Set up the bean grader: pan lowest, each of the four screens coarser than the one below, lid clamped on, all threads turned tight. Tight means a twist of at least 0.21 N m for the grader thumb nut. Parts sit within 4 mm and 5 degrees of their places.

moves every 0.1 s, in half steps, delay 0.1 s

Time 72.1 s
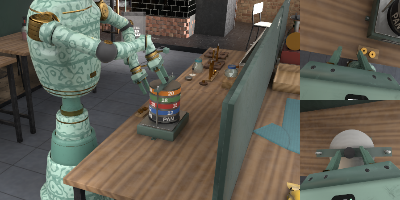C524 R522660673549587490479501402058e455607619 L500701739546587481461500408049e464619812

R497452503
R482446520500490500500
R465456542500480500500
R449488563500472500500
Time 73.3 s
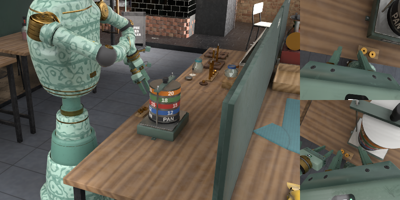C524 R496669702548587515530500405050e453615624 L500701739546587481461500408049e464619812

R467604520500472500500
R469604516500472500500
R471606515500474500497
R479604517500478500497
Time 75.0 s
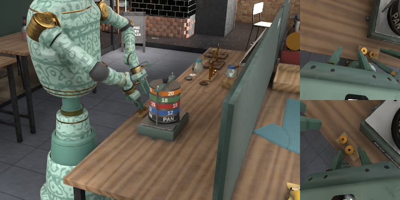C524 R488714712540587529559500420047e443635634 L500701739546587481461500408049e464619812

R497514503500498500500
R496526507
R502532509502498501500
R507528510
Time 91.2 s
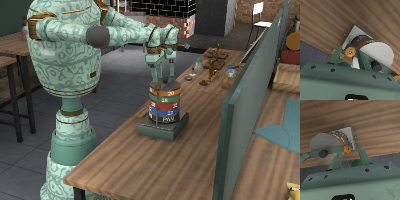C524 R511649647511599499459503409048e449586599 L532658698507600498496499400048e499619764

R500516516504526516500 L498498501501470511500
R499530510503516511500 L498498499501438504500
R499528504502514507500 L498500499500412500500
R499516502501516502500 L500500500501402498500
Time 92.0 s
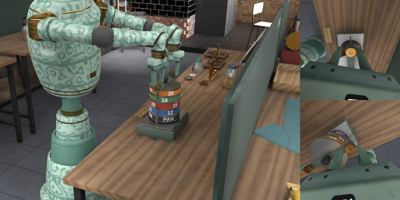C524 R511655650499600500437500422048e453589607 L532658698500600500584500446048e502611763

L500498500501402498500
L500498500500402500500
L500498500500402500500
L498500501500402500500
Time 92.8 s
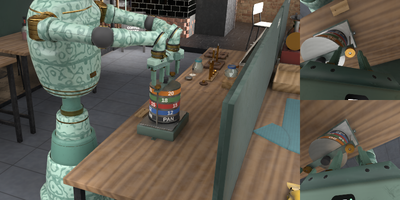C524 R510655650500600500437500422048e453589607 L532658698500600500584500555048e503605764

hold
hold
R500510500500500500497 L502500499500500500494
R500522500500500500494 L505502497
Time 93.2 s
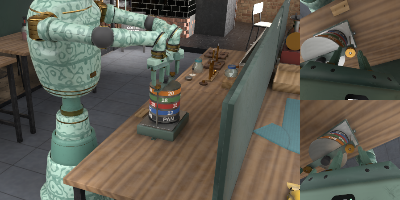C524 R511655650500600500437500422047e453589607 L532658698500600501584500555047e503605764

R500528500 L505502497
R500524500
R499514502
hold
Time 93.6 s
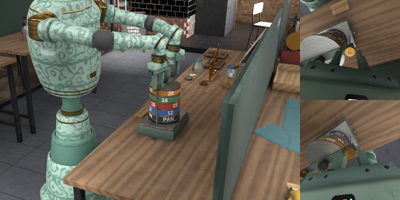C524 R511661650499600501437500422042e453592607 L533658698500600501584500555042e504605763

hold
R500498500499500498460 L498498499500500500460
R500498500499500498460 L498498499500500500460
R498498499500500500466 L500498500500500500471
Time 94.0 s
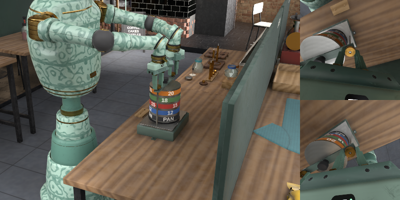C524 R511661650500600500437500422029e453592608 L532658697500600501584500555029e503605763

hold
R500498500500508500500 L500498500500508500500
R500498500500546500500 L500498500500546500500
R499498502502588501500 L500498500500588500500
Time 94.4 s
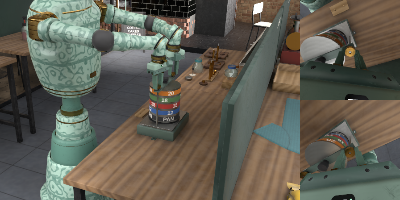C524 R511661650500600500433500426028e453592608 L532658697500600501587500550029e503605763

R499498502502610501500 L500498500500612500500e492528498
R499498502502616501500 L500498500499616502500
R499498502502616501500e502468507 L502498501499616502500
R499498502502616501500 L502498501500616500500
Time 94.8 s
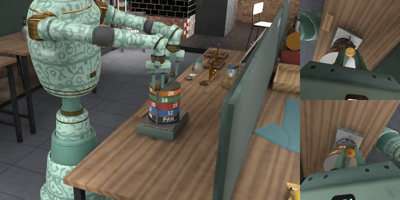C524 R511661650500600500400500495028e454588608 L532658697500600500597500474029e502610763

R499498502503616503500 L502498501500616500500
R499498502504616501500 L504498501500616500500
R498498501504614501500e505472512 L504498501500616500500
R498498501503614503500 L504498499500616500500
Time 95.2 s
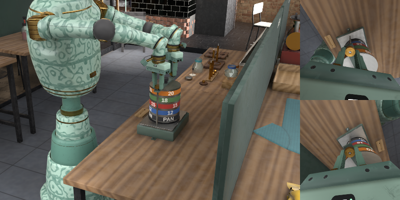C524 R511661650501600500429501571028e454582610 L532658698500600500546500411028e501613762

R497498503503616503500 L504500499500616500500
R497498503503616503500 L505500497500616500500e491524487
R497498503503616503500e503488511 L503500497500616500500
R497498503504616501500e501502498 L503500497500616500500
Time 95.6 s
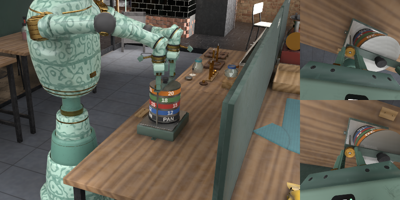C524 R511661649501600499505501600028e455577613 L532658698499600500465500406028e500618761

R498498506504616501500e498508493 L503500497498616499500
R498498506506608502500 L504500495498608499500
R498498506506568502500 L502500494498570499500
R498498506504526499500 L502498494498528499500
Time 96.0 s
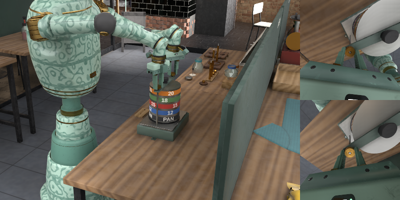C524 R511661649500600499574501567028e455577614 L532658698499600501409500458028e498622758

hold
hold
R498498506502498499514 L502498494499500498514
hold
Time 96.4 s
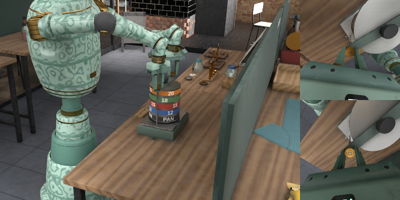C524 R511661649500600499577501563028e455576614 L532658698499600501407500463028e498623758

hold
R500498500502500501500
R500498500502492501500 L498500501498492499500
R498500501500454500500 L499500502498454499500
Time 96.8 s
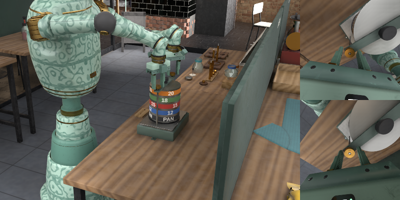C524 R511661650500600500577500564042e455576614 L532658697500600501407501463042e498623757

R498500499498412499500 L499500502500410500500
R498500499499388498500 L498498499500388500500e506480508
R501500498499384498500 L498498499501386498500
R498500499499384498500 L498498499501386498500
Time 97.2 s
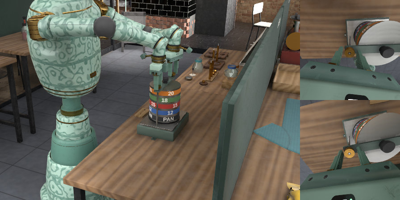C524 R511661650500600500524500597042e454580611 L532658697500600500447500415042e499620759

R498500499498386499500 L499500502499384498500
R500500500498384499500e498522493 L500500500498384499500
R500500500498384499500 L500498500498384499500
R498498499499384498500 L500498500500384500500
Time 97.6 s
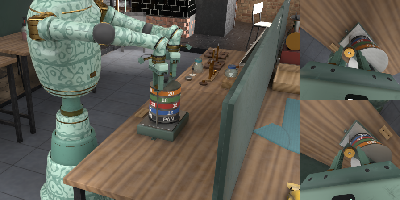C524 R511661650500600500444500583042e454586609 L532659698500600500527500404042e501615761

R498498499501386498500 L498498499500384500500
R498500499498386499500 L498498499501384498500e503484503
R500500500498384499500 L499498502501386498500
R499500502499384498500 L499498502498386499500
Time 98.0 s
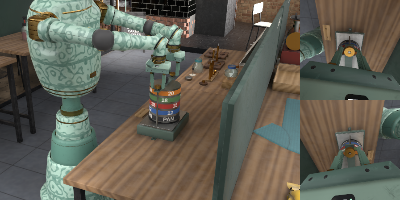C524 R511661650500600500401500514042e453591608 L532658697500600501590500456042e502611762

R498500499499386498500 L499500502498384499500
R498500499499386498500e499516498 L498498499500384500500
R498500499500384500500 L498498499500384500500
R500500500500384500500 L500498500501386498500
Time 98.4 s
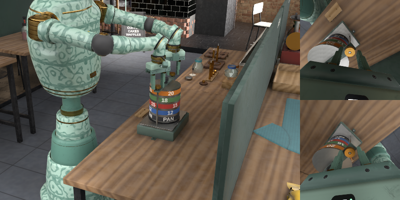C524 R511661650500600500423500436042e453596607 L532658698500600500593500537042e503607763

R500500500499384498500 L500498500501386498500
R498498499499384498500 L498498499498384499500
R498498499499384498500 L498498499498384499500
R498500501501386498500 L500498500499384498500
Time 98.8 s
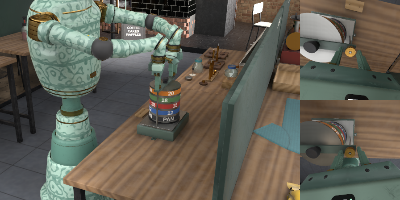C524 R511661650500600500496500400042e452601607 L532658697500600500535500594042e504603764

R498500501500392500500 L499500502501392498500
R498500499498430499500 L499498502500432500500
L500498500500474500500
L498500499
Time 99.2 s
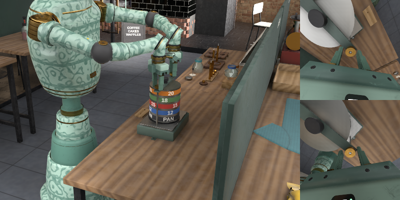C524 R511661650500600500555500416042e451605608 L533658698500600501475500597042e505599764

R500498500500500500460 L498500499500500500460
R500498500500500500460 L498500499500500500460
R499498502502500501471 L498498499500500500463
hold
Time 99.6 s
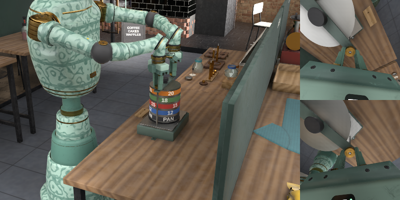C524 R511661650500600500555500416029e451605608 L533658698500600501474499596028e505599764

R499498502500508500500 L499498498498508501500
R499498502500548500500e501484498 L499498498498548501500
R499498502502590501500 L499498498499590502500e496522499
R499498502502612501500 L497498497499612502500
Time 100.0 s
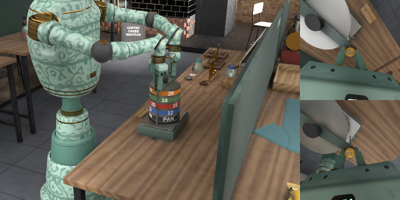C524 R511661650500600500535500406029e452604608 L533658698500600501496499600028e505599764

R499498502502616501500 L497498497499616502500
R499498502502616501500 L498498499499616502500
R499498502502616501500 L498498499499616502500
R500498500502616501500 L498498499499616502500
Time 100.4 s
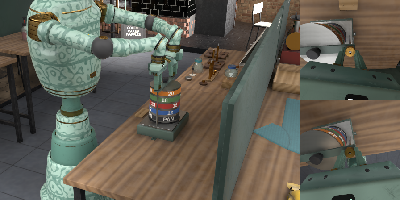C524 R511661650500600500454500411029e452600607 L532658697500600500571500571028e504604764

R500498500502616501500e502474499 L500498500499616502500
R500498500502614501500 L499500502502616501500
R500498500502614501500 L499500502502616501500
R500498500502616501500 L501500502502616501500e493524494
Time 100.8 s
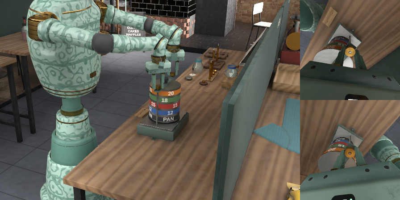C524 R511661650500600500404500474029e453595608 L532658697500600500600500495028e503608763

R498498499502616501500 L501500502502616501500
R498498499501616502500 L502500501502616501500
R498498501501616502500e503470505 L504500501502616501500
R498498501501616502500 L504500501502614501500
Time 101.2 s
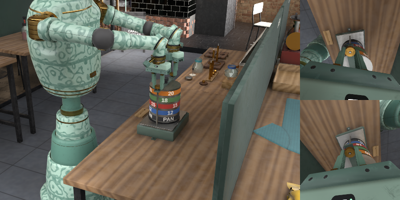C524 R511661650501600500416500554029e453591608 L532658698500600500563500422028e501612762

R498498501501614502500 L504500499502614501500
R497498503503614503500 L504500499500616500500e493524488
R497498503503616503500 L504498499500616500500
R497498503503616503500e503468513 L505498497500616500500
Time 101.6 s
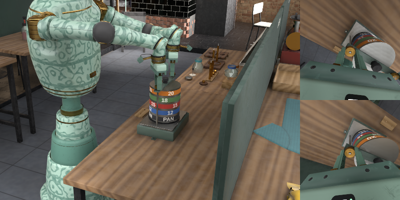C524 R511661650501600500484501599029e454585609 L532658698500600500485500401028e500617761

R497498503503616503500 L505500497500616500500
R499498504504616501500 L504500495498616499500e490526485
R498498506504608501500 L504500495498608499500
R498498506502568501500 L504498495498570499500
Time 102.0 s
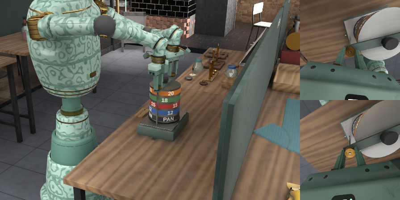C524 R511661649500600499562500578029e455579612 L532659698500600501417500445028e498621759

R498498506502526501500
hold
hold
R498498506502498501514 L502498492498500499514
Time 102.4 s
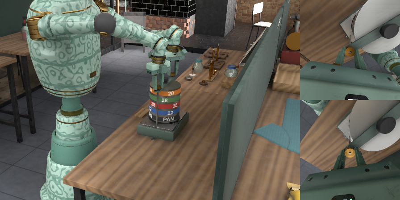C524 R511661649500600499577501563029e455577614 L532659698500600501407500464028e498623758

hold
L501500496
hold
R498498501500492500500 L498500501500492500500
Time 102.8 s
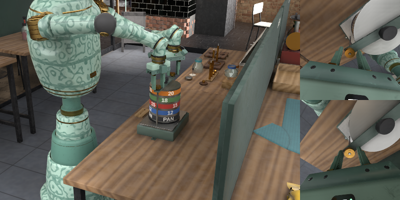C524 R511661650500600500577500564043e455577614 L533659697500600500407500464042e498623758

R498498499501454498500 L498498499500452500500
R501500498501412498500 L500498500500410500500e506486508
R499500498498388499500 L500500500501390498500
R498500501498384499500e497524489 L498500499499386498500
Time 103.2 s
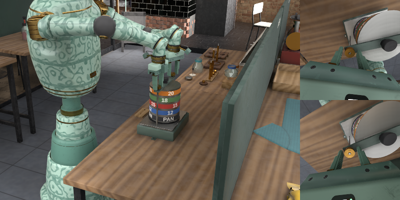C524 R511661650500600501544499590043e454579612 L532659698500600500430500428042e499621759

R498500501498384499500 L499498502499384498500
R500500500498384499500 L499498502498384499500
R500500500499384498500 L498498499500384500500
R498500499501386498500 L500498500500384500500
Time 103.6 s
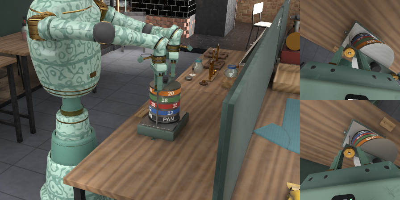C524 R511661650500600500462500593043e454585610 L532659698500600500506500400042e500617761

R498500499498386499500e497522495 L500498500500384500500
R498498499498384499500 L498500499500386500500
R499498502499384498500 L498498501501386498500e503486503
R500500500499386498500 L499498502501384498500
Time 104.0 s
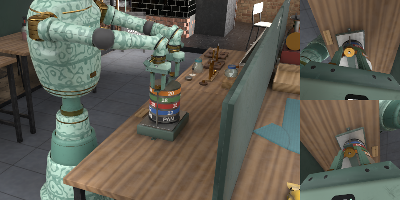C524 R511661650500600500406500534043e453590608 L532659697500600500578500438042e502612762

R498500499499386498500 L500498500499384498500
R498500499498384499500 L500500500498384499500
R498500499498384499500e498518499 L498498499498384499500
R498500499500384500500 L498498499500384500500
